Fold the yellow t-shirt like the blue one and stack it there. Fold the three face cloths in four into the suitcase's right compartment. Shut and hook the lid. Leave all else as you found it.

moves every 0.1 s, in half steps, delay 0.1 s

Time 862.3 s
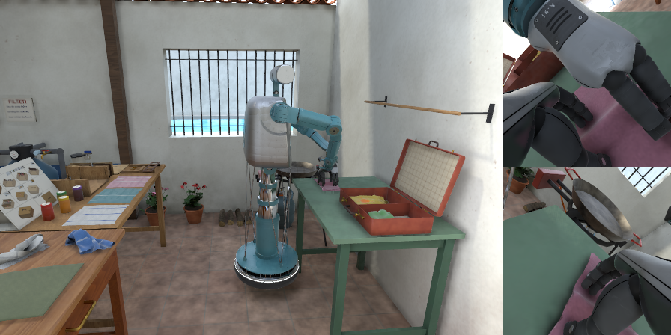C516 R617670731500600500492500600050t515513624i521579625m504579625e613562669 L637669733501600500491500600051t515487624i521421625m504421625e594583798

Rt501504500i500495500m500496500 Lt500496500i500505500m500504500
Rt500505500i500495500m500496500 Lt500495500i500505500m500504500
Ri500495500m500496500 Li500505500m500504500
Rt500505500i500495500m500496500 Lt500495500i500505500m500504501
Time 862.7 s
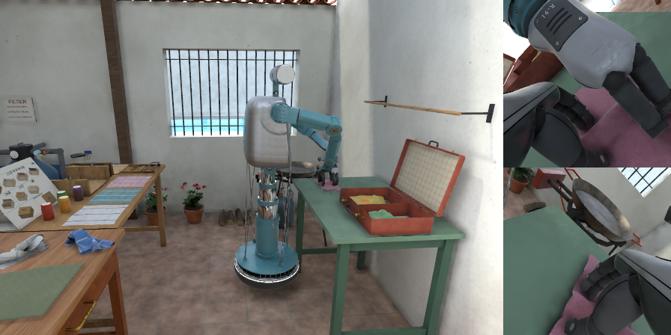C516 R617670731500600500492500600042t515516624i521574625m504574625e613562669 L637669733501600500491500600042t515484624i521426625m504426625e594583798

Ri500495500m500496500 Lt500495500i500505500m500504501
Rt501505500i500494500m500496501 Lt500495500i500505500m500504500
Rt501505500i500494500m500496501 Lt500495500i500506500m500505500
Rt501506500i500494500m500495500 Lt500495500i500506500m500505500
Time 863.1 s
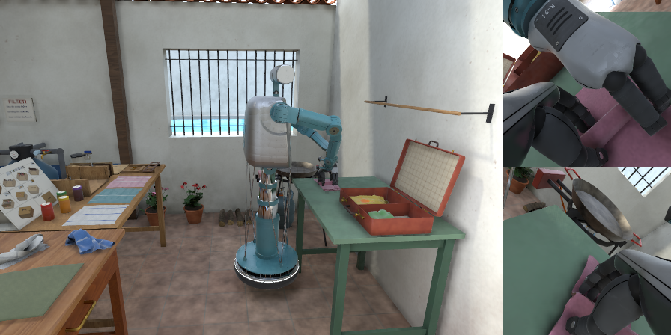C516 R617670731500600500492500600035t515519624i521569626m504569625e613562669 L637669733501600500491500600033t515479625i521431626m504431625e594583798

Rt500506500i500493500m500494500 L500504502t500494500i500506500m500505500
Rt500506500i500493500m500494500 Lt500494500i500507500m500505500
R500508496498500500500t500507500i500492500m500495500 L500506502t500494500i500507500m500505500
R500508496t500507499i500492499m500494499 Lt500494499i500507499m500505500
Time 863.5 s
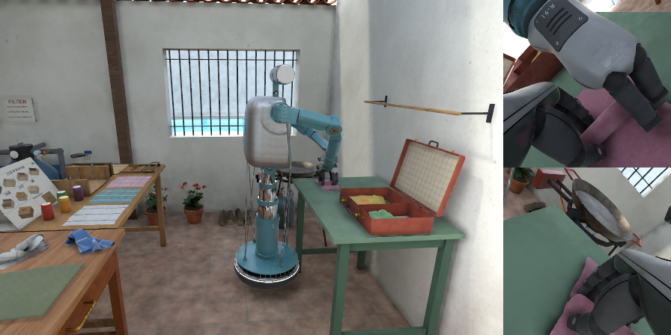C516 R617669731500600500492500600025t515523625i521563626m504563626e613562669 L637669733501600500491500600022t515474625i521437626m504437625e595583798

R500506496t501503500i500491499m500494500 Lt500493499i500508499m500505500
Ri500491499m500495500 Li500507499m500505500
Ri500492499m500495500 Lt500494500i500507500m500505500
Rt501502499i500491498m500494499 Lt500499500i500502499m500506500
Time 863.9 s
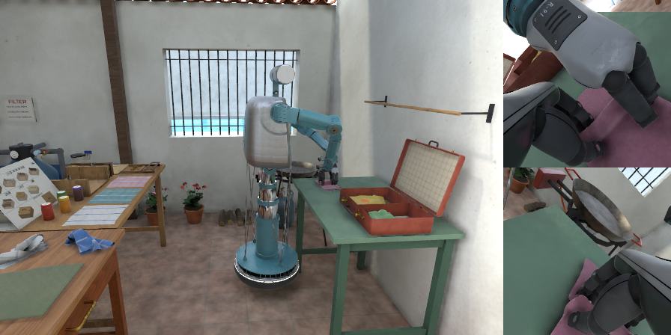C516 R617669731500600500492500600017t514524625i521556627m504558626e613562669 L637669732501600500491500600012t515471625i522444626m504443626e595583798

Ri500496498m500494499 Lm500506500
R500506496i500498499m500494499 L500506504m500507499
Rm500494500 Lt500493499i499504499m500502499
Rm500494500 Lt501483496i499511497m500505497
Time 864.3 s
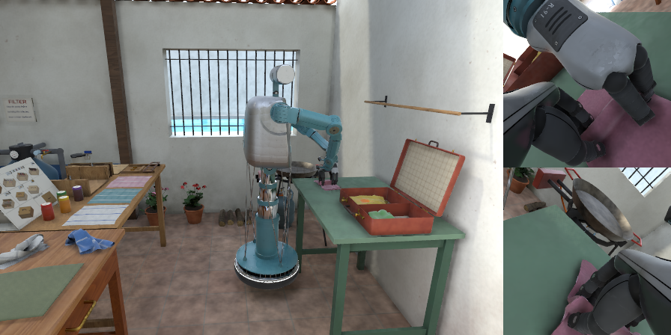C516 R617669731500600500492500600014t514524624i521552626m504553626e613562669 L637669732501600500492500600011t515472625i522444626m504447627e595583798

Rt501506500i499497499m500498499 Lt502473491i498517493m500508495
R500508496t502517496i499490496m501495496 L500504502t503469488i498521491m500511494
Rt503527492i498484493m501491494
Rt504531489i498481491m501489494 L502506502t504470488
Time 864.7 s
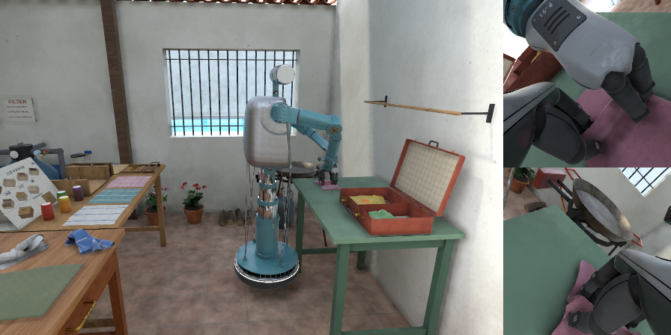C516 R617669731500600500492500600010t514526624i521551625m504552626e613562669 L636669733501600500492500600006t514469625i520447625m503447626e595583798

R498506498 Lt504469488i499519491m502510495
Rt503528490i496484492 L502504504500500500500
Rt503528490i497482492m500489495 Li499520491
Lm502511495
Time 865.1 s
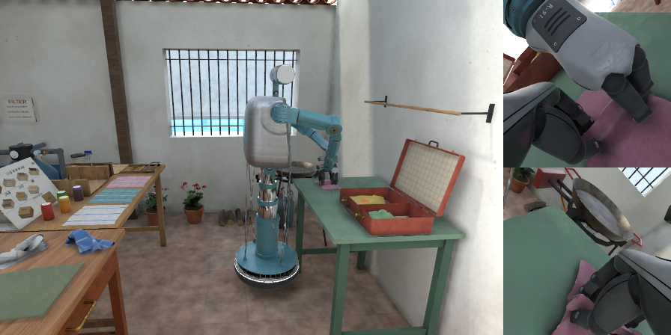C516 R617669731500600500492500600006t514529624i521549625m505551625e613562669 L637669733500600500492500600006t515469625i520448626m503448625e595583798

Rt504529490i498481491m500488495 L502506502i499520491
R500508496t504531489m501487494 Lt504468488
Rt504532489i497482491 Li499520491
Lt503468487
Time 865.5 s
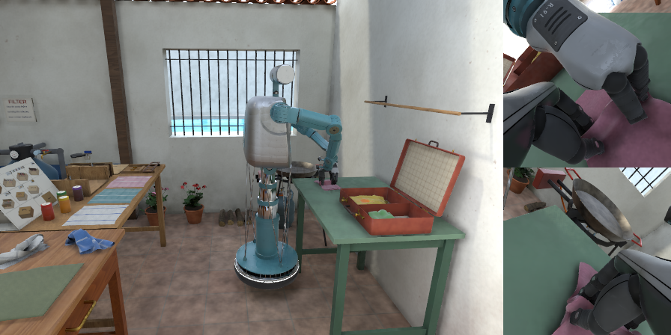C516 R617669731500600500492500600006t514528624i521547625m502549626e613562669 L637669732500600500492500600006t515469625i520448626m506449626e594583798

Lm499511494
L500504504t503467487
R496506497
Li498521491
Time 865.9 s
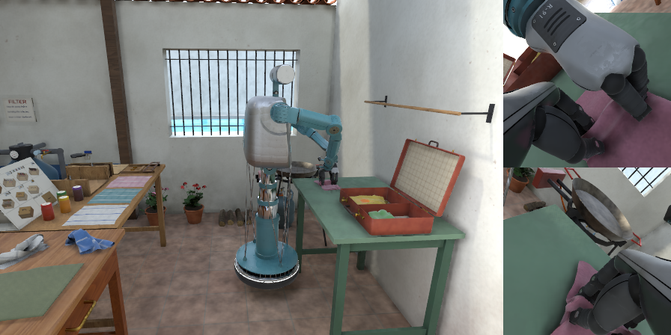C516 R617669731500600500492500600005t515528625i522547625m506550626e613561669 L637669732500600500492500600005t515469625i521448626m504449626e595583798

L502506502
R498508496 Li498521490m502511494
Lt504466486m502511494
hold
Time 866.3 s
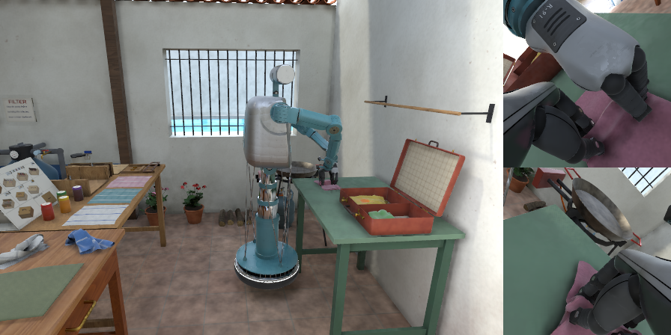C516 R617669731500600500492500600005t515528625i522547625m506550626e613561669 L637669732500600500492500600005t515470625i521449626m504449626e595583798

L502504504
hold
R498506496
hold
L500506504
hold
R496508497
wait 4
L502504504
hold
hold
R496502499 L502500502
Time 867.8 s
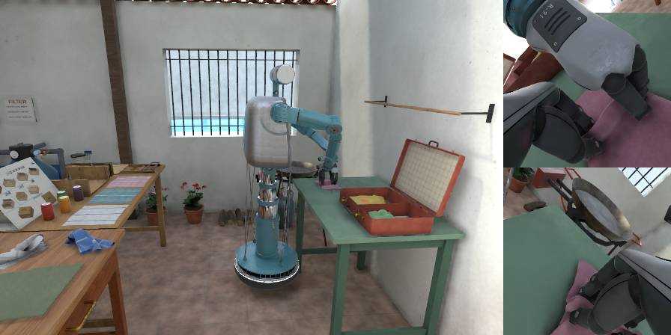C516 R617669731500600500492500600005t515528625i522547625m506550626e613561669 L637669732500600500492500600005t515469625i521449626m505449626e595583798

R496498500 L502496500
R496494502 L502492498
R496488502 L502486498
R498482502 L502480498
